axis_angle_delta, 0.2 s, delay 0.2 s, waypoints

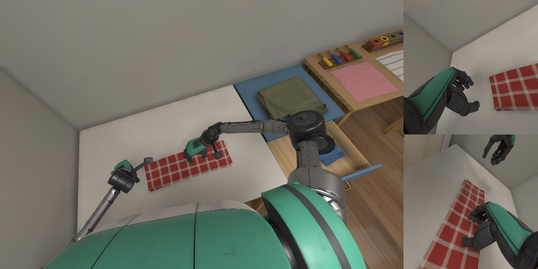R 432 -82 864, -1 0 -100, 12 99 0, 46, tips 15 16 124, 21 78 125, 4 77 125, -13 79 122, -27 80 109. L 410 196 954, 0 0 -100, -93 -38 0, 42, tips 15 -18 124, 21 -76 125, 4 -75 125, -13 -76 121, -28 -78 109. Base. Camera 45 -62 1714, 51 -8 -86, -30 -95 -9

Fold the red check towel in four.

right position: 0.7 2.3 -1.4; rotation: 0.17 -0.10 0.98 3.6; gripper: 4.7; thumb: 0.0 0.0 0.0; index: 0.0 0.0 0.0; middle: 0.0 0.0 0.0; ring: 0.0 0.0 0.0; little: 0.0 0.0 0.0
left position: 0.1 0.0 -0.1; rotation: -0.06 -0.08 -0.99 0.5; gripper: 4.1; thumb: 0.0 0.0 0.0; index: 0.0 0.0 0.0; middle: 0.0 0.0 0.0; little: 0.0 0.1 0.0
base: -0.1 -0.1 0.0
